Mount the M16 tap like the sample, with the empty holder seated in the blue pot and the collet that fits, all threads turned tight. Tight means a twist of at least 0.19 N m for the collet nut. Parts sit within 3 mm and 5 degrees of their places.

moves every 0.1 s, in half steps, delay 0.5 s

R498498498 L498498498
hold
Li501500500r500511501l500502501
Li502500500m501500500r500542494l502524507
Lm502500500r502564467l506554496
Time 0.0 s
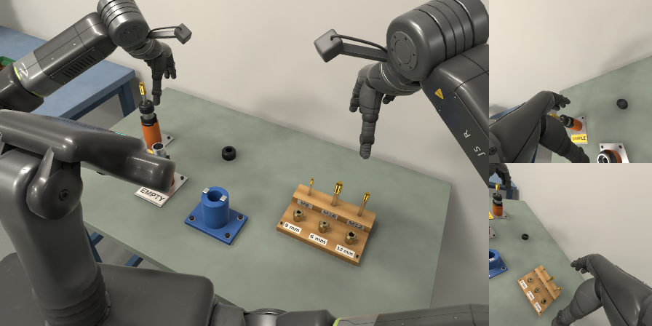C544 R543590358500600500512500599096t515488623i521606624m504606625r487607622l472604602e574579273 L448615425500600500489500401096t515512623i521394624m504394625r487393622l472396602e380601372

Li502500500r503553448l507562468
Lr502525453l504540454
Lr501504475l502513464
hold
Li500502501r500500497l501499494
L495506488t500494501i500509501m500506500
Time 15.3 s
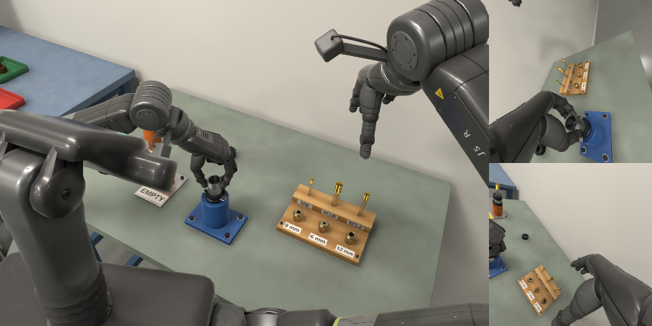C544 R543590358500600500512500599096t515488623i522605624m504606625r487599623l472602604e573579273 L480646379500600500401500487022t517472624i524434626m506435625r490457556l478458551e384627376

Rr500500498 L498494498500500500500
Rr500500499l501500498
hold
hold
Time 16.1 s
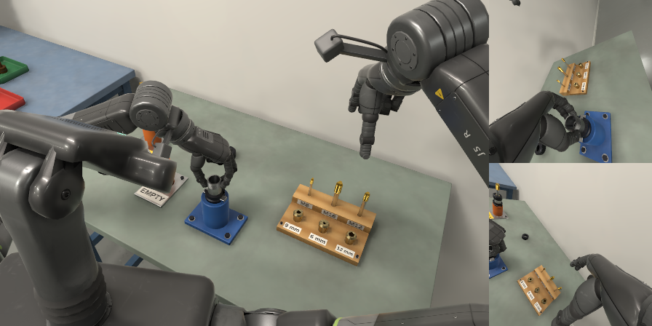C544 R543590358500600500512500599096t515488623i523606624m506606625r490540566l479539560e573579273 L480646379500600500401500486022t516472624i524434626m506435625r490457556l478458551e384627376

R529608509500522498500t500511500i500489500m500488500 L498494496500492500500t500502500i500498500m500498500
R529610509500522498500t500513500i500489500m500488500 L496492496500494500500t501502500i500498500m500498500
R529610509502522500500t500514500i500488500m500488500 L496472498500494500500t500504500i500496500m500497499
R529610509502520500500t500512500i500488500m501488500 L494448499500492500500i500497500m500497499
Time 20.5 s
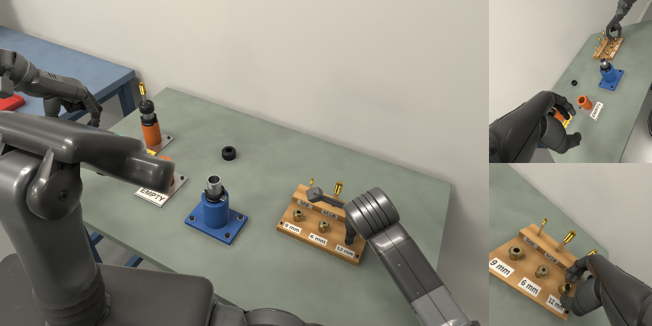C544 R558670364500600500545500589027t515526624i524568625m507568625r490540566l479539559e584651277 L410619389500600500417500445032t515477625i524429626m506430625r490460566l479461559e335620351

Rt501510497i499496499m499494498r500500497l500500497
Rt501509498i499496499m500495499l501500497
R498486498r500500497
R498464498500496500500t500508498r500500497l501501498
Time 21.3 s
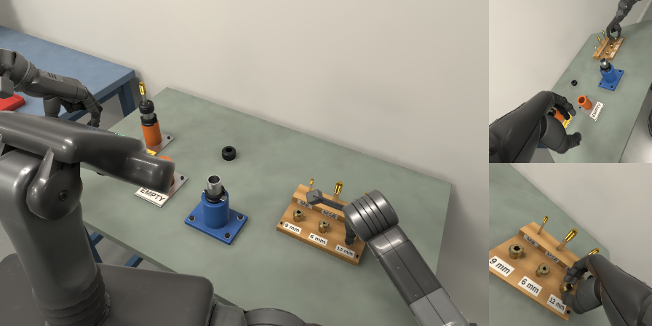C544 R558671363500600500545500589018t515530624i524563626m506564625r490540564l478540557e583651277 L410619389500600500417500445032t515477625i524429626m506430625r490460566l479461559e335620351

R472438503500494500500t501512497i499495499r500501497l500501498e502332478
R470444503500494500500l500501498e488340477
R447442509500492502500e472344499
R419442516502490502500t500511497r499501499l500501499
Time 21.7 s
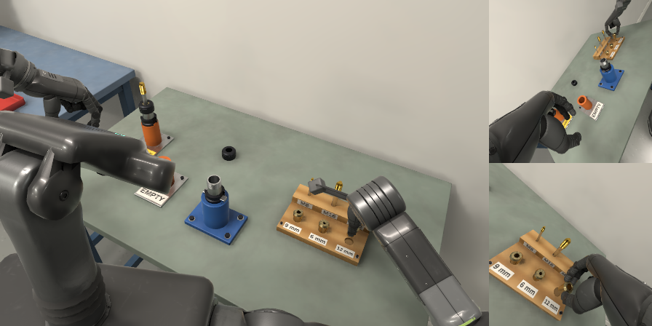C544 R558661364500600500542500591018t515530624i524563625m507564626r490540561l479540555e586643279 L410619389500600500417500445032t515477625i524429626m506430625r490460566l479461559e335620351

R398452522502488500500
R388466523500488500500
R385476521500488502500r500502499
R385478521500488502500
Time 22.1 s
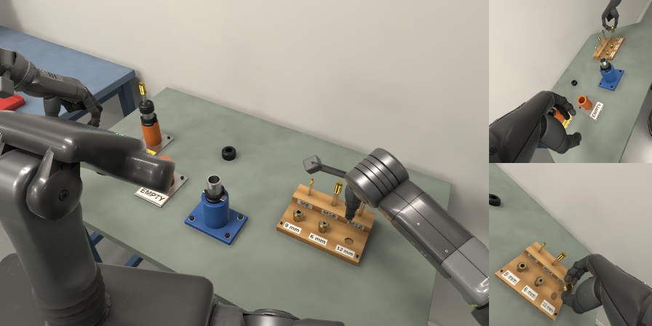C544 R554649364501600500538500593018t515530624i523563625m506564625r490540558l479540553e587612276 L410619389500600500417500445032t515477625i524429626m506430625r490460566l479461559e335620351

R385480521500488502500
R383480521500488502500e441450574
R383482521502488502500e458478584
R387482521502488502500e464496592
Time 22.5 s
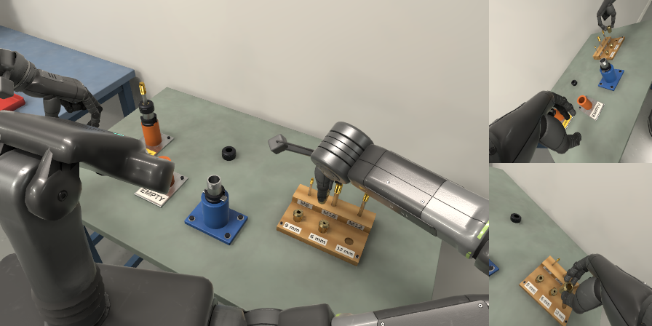C544 R535638368501600500530500595017t515531624i523563626m506564625r490541557l478542551e577583283 L410619389500600500417500445032t515477625i524429626m506430625r490460566l479461559e335620351

R391480520500488502500e461502594
R393480520500488502500e457510596
R409490515500490502500e466524590
R431502511500492502500e487556596
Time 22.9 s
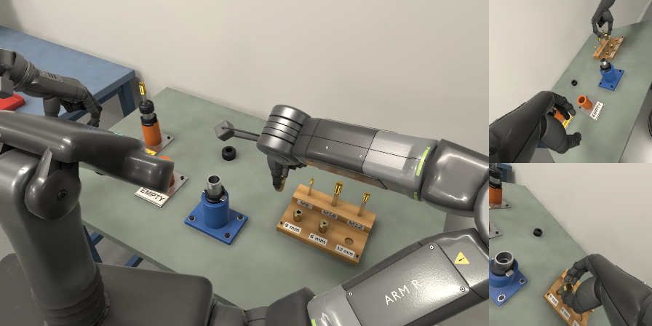C544 R512634373501600499523500597017t515531624i523563626m506564625r490543556l478542551e563567296 L410619389500600500417500445032t515477625i524429626m506430625r490460566l479461559e335620351

R462512506e501562578
R488514503e506542544
R500510498e503518516
hold
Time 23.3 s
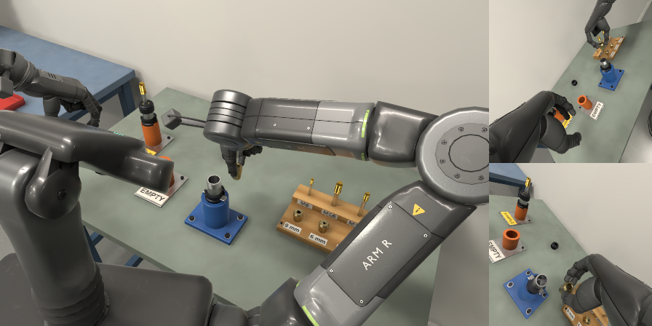C544 R489631377501600500515500599017t515531624i523563626m506564625r490543556l478542551e554567315 L410619389500600500417500445032t515477625i524429626m506430625r490460566l479461559e335620351

hold
hold
hold
hold
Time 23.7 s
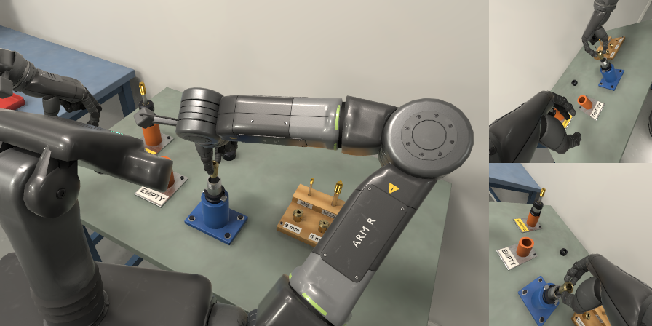C544 R480633379500600500511500599017t515531624i523563626m506564625r490543556l478542551e552576330 L410619390500600500417500445032t515477625i524429626m506430625r490460566l479461559e335620351

hold
hold
R504498498
hold
hold
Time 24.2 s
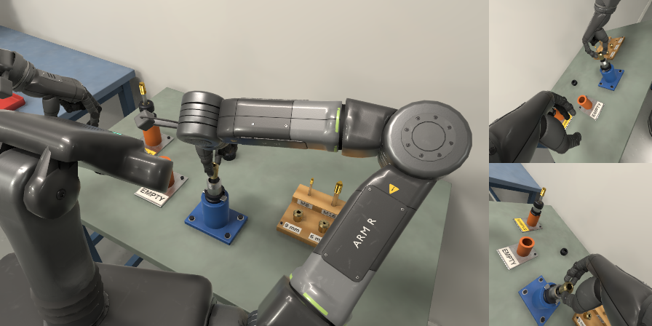C544 R479633379500600500511500599017t515531624i523563626m506564625r490543556l478542551e553577330 L410619389500600500417500445032t515477625i524429626m506430625r490460566l479461559e335620351

hold
R502508496t499511497i499494498
R502520496
R502528496
R502526498
R502520498
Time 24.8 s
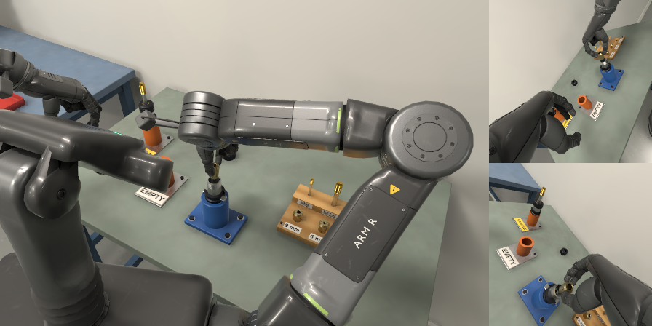C544 R480633379500600500511500599017t515531624i523563626m506564625r490543556l478542551e553577330 L410619389500600500417500445032t515477625i524429626m506430625r490460566l479461559e335620351

R502514498
hold
hold
hold
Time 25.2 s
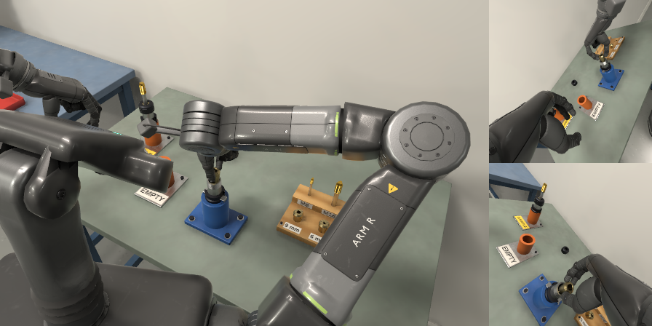C544 R480638378500600500511500599017t514531624i523562625m506564625r490543556l478542551e553578331 L410619389500600500417500445032t515477625i524429626m506430625r490460566l479461559e335620351

R502500498500498500500t500505499i500498499m500497499 Lt500505500i500495500m501495500
Rt500499500i500499500m500499500 L504498500t500508500i500492500m501492500
R502498498i500501500m500501500 L521506510500502500500i500493500
Rt500499500i500502500m500502500 L540516522500504500500m500496500
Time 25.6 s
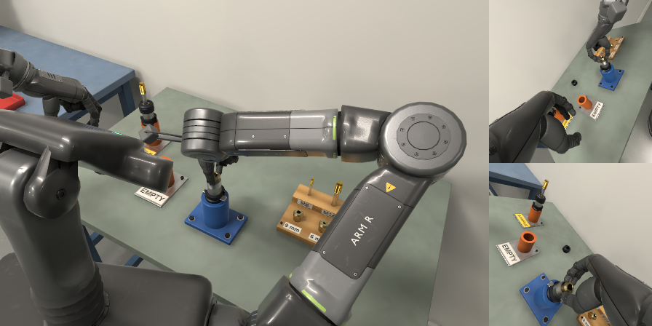C544 R480640379500600500511500599017t514531624i523562625m506564625r490543556l478542551e553579332 L410619389500600500417500445032t515477625i524429626m506430625r490460566l479461559e335620351

R502496498t500499500i500503500m500503500 L562528536500504500500
R502490498t500498500i500503500m500503500 L577534547500504500500
R504472498500498500500m500501500e503496492 L585538552500506500500
R512454499t501500500i499500500m500498500r500499502l500500502e512496483 L587540554502506500500
R544458502i500499500r500498506l500499503e537510468 L587540554502506500500
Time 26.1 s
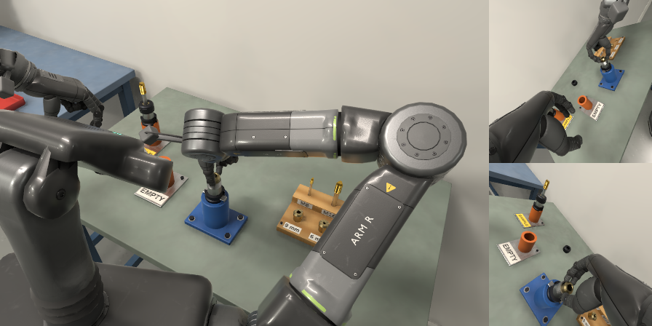C544 R480641379500600500510500599020t514528624i524563625m506565625r490543556l478542551e553579332 L411620390500600500417500445045t515483625i524423626m507423625r490460566l479461559e336620352

R581472504r500499504l501497504e564526452 L587540554502506500500
R605490508i501500500r500499503l501498505e577542443 L589538554502506500500
R615500507502502500500r500498504l500500503e577552439 L589538554502506500500
R617506509l500500503e572558437 L588540556502506500500
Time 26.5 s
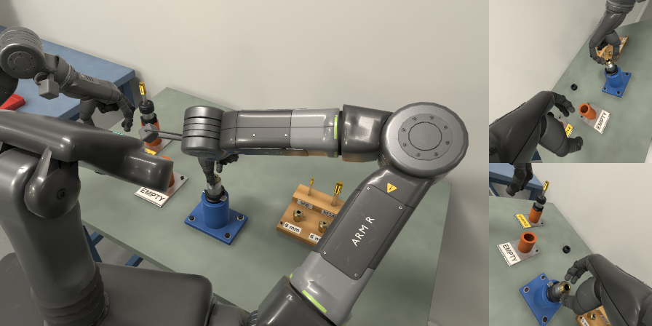C544 R480639379500600500510500599025t514527624i523566625m506568625r490543556l478542551e553578331 L425627400500600499415500448048t515485625i524422626m506422625r490460566l479461559e346622361

R615504509e564556434 L586540556
R613504509500500500500r500500502e554558437 L584540556502504498500
R613504509l500500501e545556440 L583540554502506498500
R613504509r500501501e537554442 L584540556502506498500
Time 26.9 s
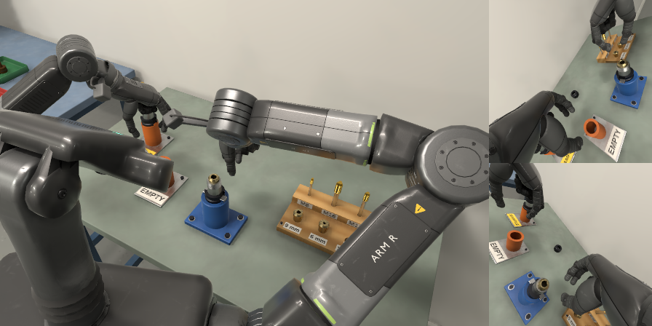C544 R493633380500600500510500600022t515528624i524565625m506565625r490541561l479539555e564583322 L442635411500600499412500452048t515485625i524422626m506422625r490460566l479461559e361625370

R613504509r500501501l501500501e528550451 L583540554502506500500
R611504510500502500500 L579540553502506500500
R605506508 L573540549
R577520505 L550544536502502498500
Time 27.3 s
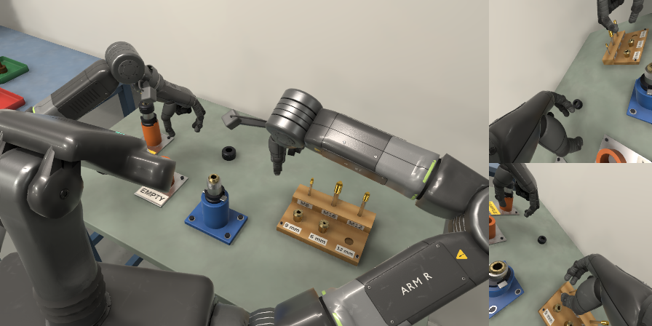C544 R517634382500600500510500599023t515528624i524565625m506565625r490539564l478539558e577594309 L460644423500600499411499455048t515485625i524422626m506422625r490460566l479461559e378626375

R546530502 L526542520
R518528500 L507530507
R504520500 L500518502
L498506498502500500500
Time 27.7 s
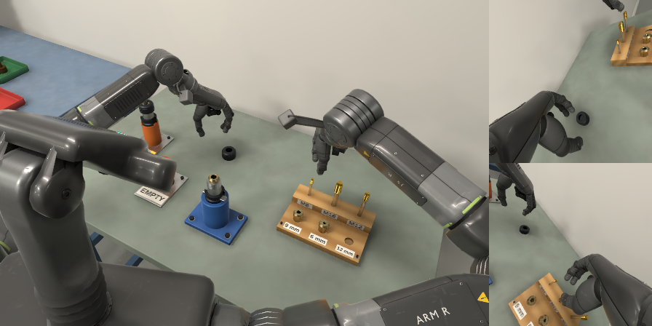C544 R541635385499600500511500599023t515528624i524565625m506565625r490540566l479539559e584605298 L477652434499600499409499459048t515485625i524422626m506422625r490460566l479461559e399626377

hold
hold
L498498498
hold
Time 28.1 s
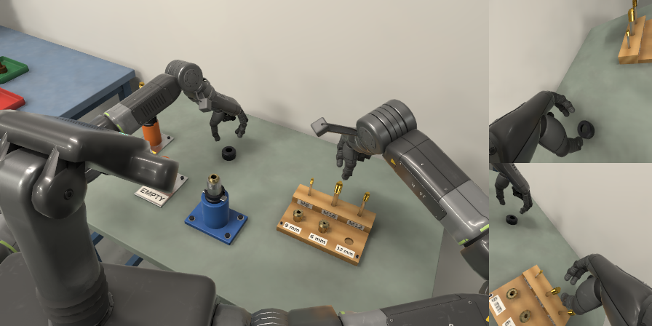C544 R553641386499600500511500599023t515528624i524565625m506565625r490540566l479539559e586610293 L485661439500600499408500460048t515485625i524422626m506422625r490460566l479461559e410628376

hold
hold
R494496499
hold
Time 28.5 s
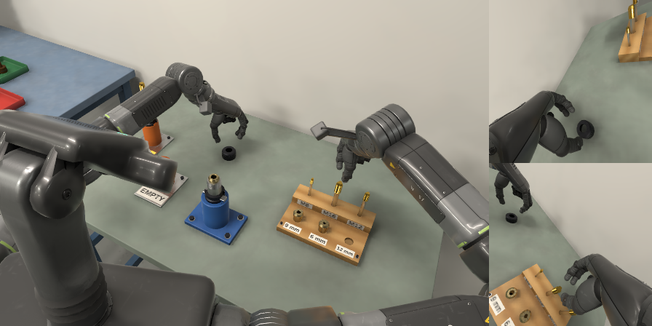C544 R553642386499600500511500599023t515528624i524565625m506565625r490540566l479539559e586610293 L485662439500600500408500460048t515485625i524422626m506422625r490460566l479461559e410629376

R494496499
hold
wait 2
L498516498
L498534498
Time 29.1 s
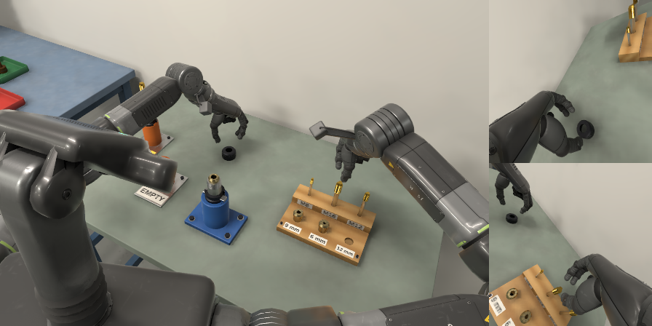C544 R552642386499600500511500599023t515528624i524565625m506565625r490540566l479539559e586610293 L485662439500600500408500460048t515485625i524422626m506422625r490460566l479461559e410629376

L496546498
L496542498
L498540498
L498534498t500496500i500504500m500503500
L498524498t500493500i500506500m500505500
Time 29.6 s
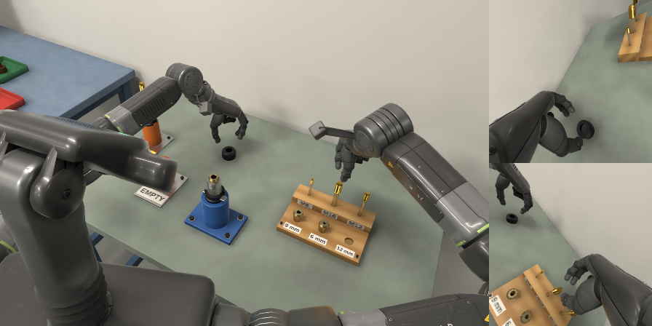C544 R552642386499600500511500599023t515528624i524565625m506565625r490540566l479539559e586610293 L485663439500600500408500460048t515485625i524422626m506422625r490460566l479461559e410629376

L498514498
Lt500495500i500506500m500505500
Lt500500499i500506500m500505500
Lt500499500i500502500m500501500
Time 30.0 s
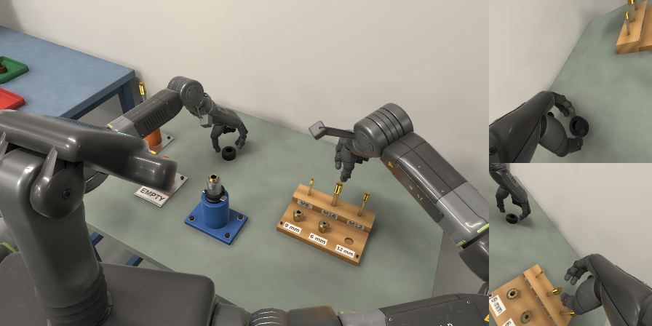C544 R552642386499600500511500599023t515528624i524565625m506565625r490540566l479539559e586610293 L485672439500600500408500460048t515485625i524422626m506422625r490460566l479461559e410634375

Lt501490498i499504499m500503499r500500499l500500499
Lt502480496i499507498m500506498r500500497l500500497
Lt502474493i498510497m499509497l501500497
L498498498t502477494i499511497r500500497
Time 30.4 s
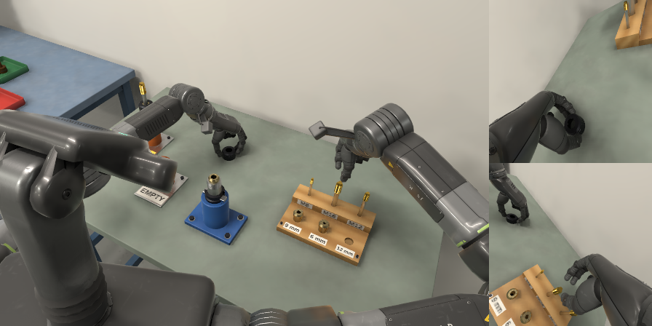C544 R552642386499600500511500599023t515528624i524565625m506565625r490540566l479539559e586610293 L485676439500600500408500460037t515479625i524427626m506427625r490460566l479461559e410637375

L498486498500496500500t502477494i498513497m500511497r500500497l501499498
L498464496500488500500l501499498e492478505
L497432494500480500500r500500497l500500498e485462507
L497406490500472500500r500499497l500500498e482452506
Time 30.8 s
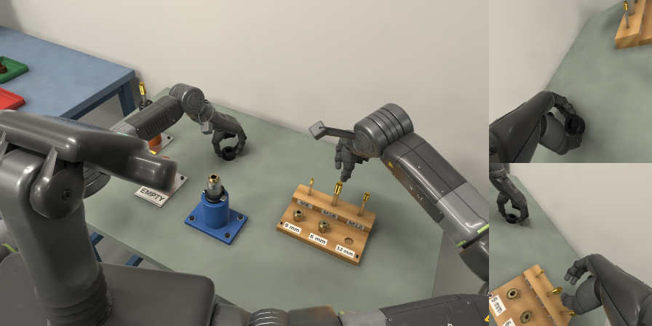C544 R552642386499600500511500599023t515528624i524565625m506565625r490540566l479539559e586610293 L485676439500600500408500460035t515478624i524429626m506428625r490460565l479461558e410637375

L496392480500466500500e480448504
L495388470500462500500r500499498l500499498e478442502
L494394456500460500500
L493402442500460500500
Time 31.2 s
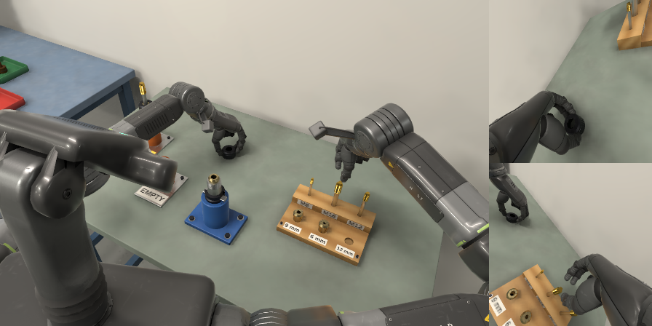C544 R552642386499600500511500599023t515528624i524565625m506565625r490540566l479539559e586610293 L485674439500600500410500457034t515477624i524429625m506428625r490460561l479460555e409635375

L493416424500462500500m499511496r500499499l500499499
L491430408500462500500
L488448399500462500500
L488464393498462500500r500499499
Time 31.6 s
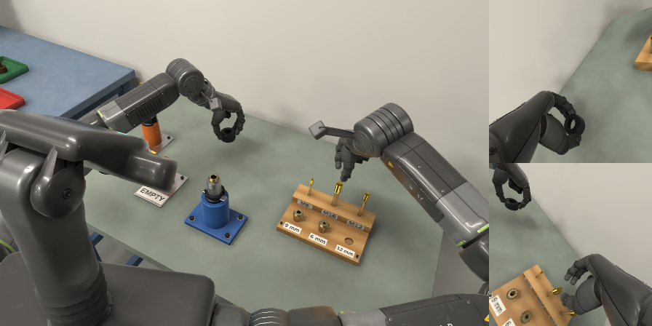C544 R552642386499600500511500599023t515528624i524565625m506565625r490540566l479539559e586610293 L485654436500600500422500438034t515477624i524429625m507429625r490459558l479460553e404625377

L490476388498462500500e502470496
L489482385498460500500e505454491
L489486385498462500500e504428484
L489486386498464500500e510404473
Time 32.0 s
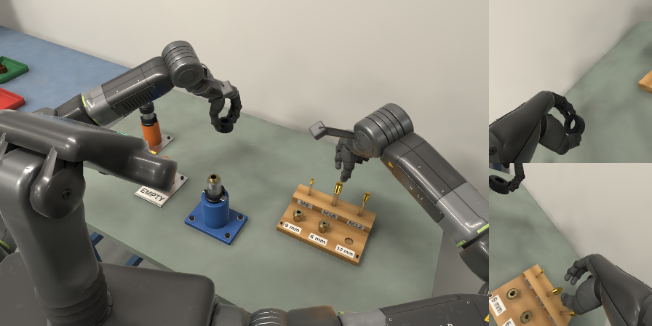C544 R552642386499600500511500599023t515528624i524565625m506565625r490540566l479539559e586610293 L483638422500600501441501419033t515477624i524429625m506429625r490459557l478459552e398616377

R498498498e500504502 L489494403498468502500e515410470
L491506427498476502500e516434474
L494518454496486502500e515466485
L498516478e509486493
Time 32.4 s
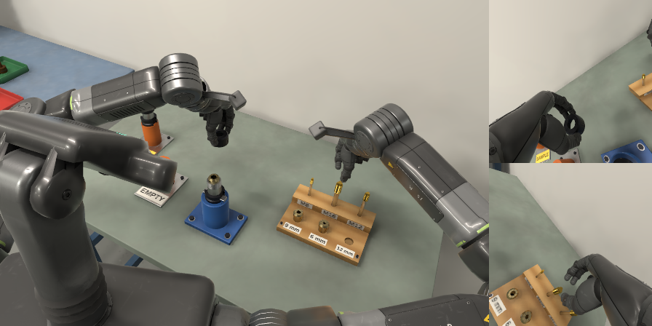C544 R552642386499600500511500599023t515528624i524565625m506565625r490540566l479539559e586610293 L482632403501600501462501408033t515477624i524429625m506429625r490458556l478459551e397609376

L499512492e502498500
hold
hold
hold
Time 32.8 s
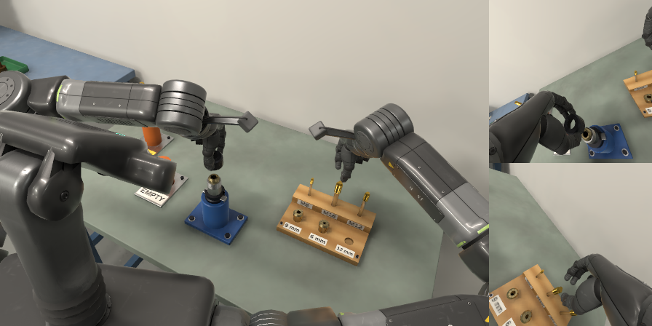C544 R552642386499600500511500599023t515528624i524565625m506565625r490540566l479539559e586610294 L480632381500600501486501401033t515477624i524429625m506429625r490458556l478459551e398593371

L498498498
Lt501477494r499499499
L498502498
L498506498
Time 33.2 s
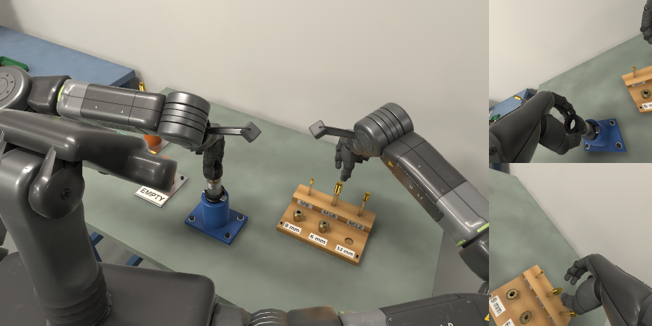C544 R552642386499600500511500599023t515528624i524565625m506565625r490540566l479539559e586610293 L480634379500600500488500401033t515477624i524429625m506429625r490458556l478459551e399591370

L498508498
L498508498
L498508498
L498508498
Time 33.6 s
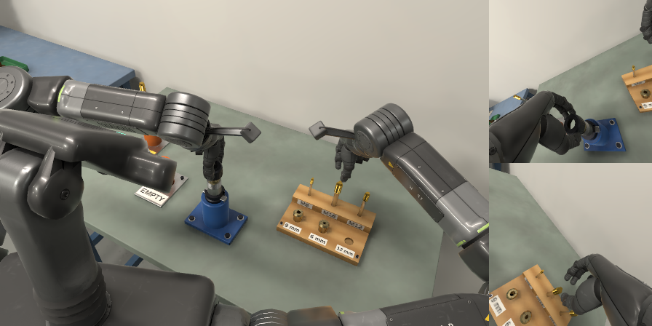C544 R552642386499600500511500599023t515528624i524565625m506565625r490540566l479539559e586610293 L480635379500600500488500401033t515477624i524429625m506429625r490457556l478459551e399591370

L498508498
L498508498
L498508498
L498506498
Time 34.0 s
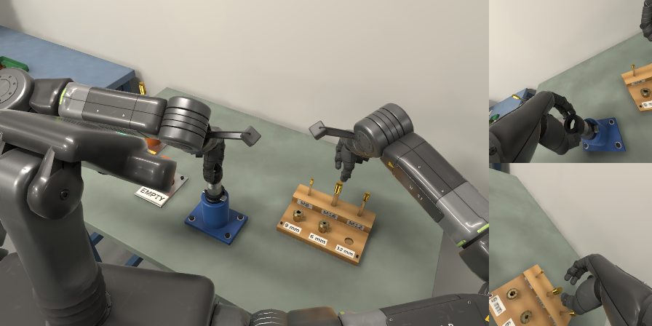C544 R552642386499600500511500599023t515528624i524565625m506565625r490540566l479539559e586610293 L480637379500600500488500401033t514477624i524429625m506429625r489457556l478458551e399592370

L498508498
L496508498
L496508498
L496506498
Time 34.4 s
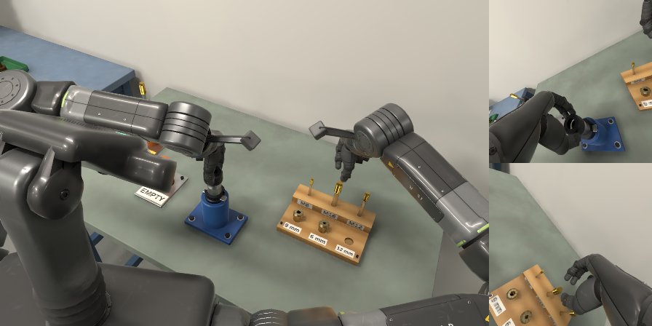C544 R552642386499600500511500599023t515528624i524565625m506565625r490540566l479539559e586610293 L480639379500600500488500401033t514477624i524429625m506429625r489457556l478458551e399593371

L498498498
L496496498500500500500
hold
hold
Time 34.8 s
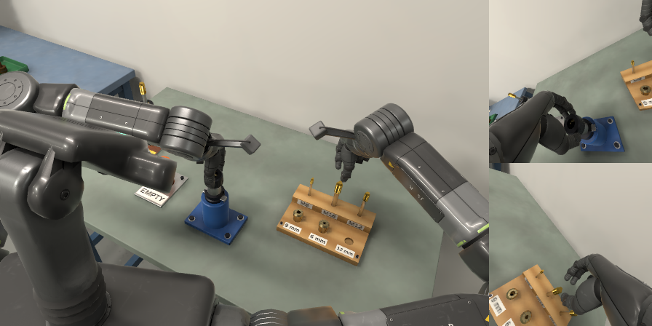C544 R552642386499600500511500599023t515528624i524565625m506565625r490540566l479539559e586610293 L480641379500600500488500401033t514478624i524429625m506429625r489457556l478458551e399594371

hold
hold
hold
L498498498500508500500
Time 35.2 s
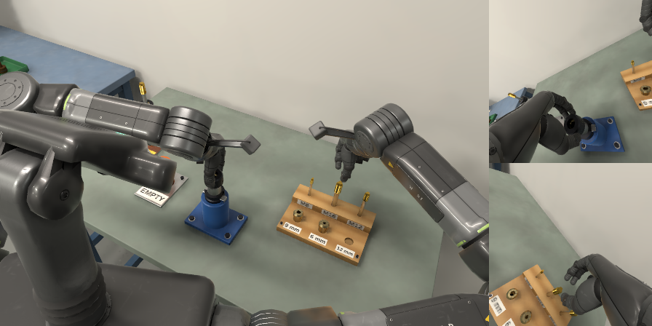C544 R552642386499600500511500599023t515528624i524565625m506565625r490540566l479539559e586610293 L480641379500600500488500401033t514478624i524429625m506429625r489457556l478458551e399594371

L498498498500546500500
L498498498500588500500
L498498498500610498500e419554514
L498498498500614498500
L498498498500612498500
L498498498500608498500
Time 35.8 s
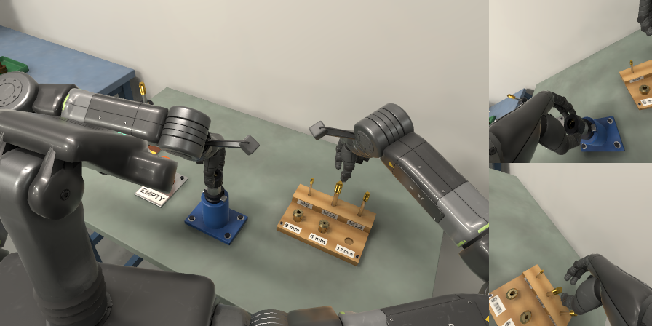C544 R552642386499600500511500599023t515528624i524565625m506565625r490540566l479539559e586610293 L480641379500600500483500401033t515478624i524429625m505429625r489457556l478458551e399594371

L498500498500606498500e495556509
L500498498500606498500e523566512
L500498498500590498500
L498498498500554498500
